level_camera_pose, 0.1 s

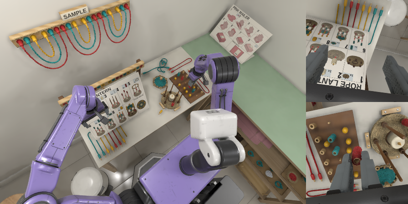R 341 901 599, 1 100 1, -81 1 -58, 17. L -194 730 268, 0 100 0, -78 0 -63, 94. Base. Camera 1096, 8 89 44, 100 -9 0
R585725400501600501419501442017 L451683317500600500422500437094 B500500500

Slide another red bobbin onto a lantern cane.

R568715398500600500419500442013 L452682317500600500422500437094
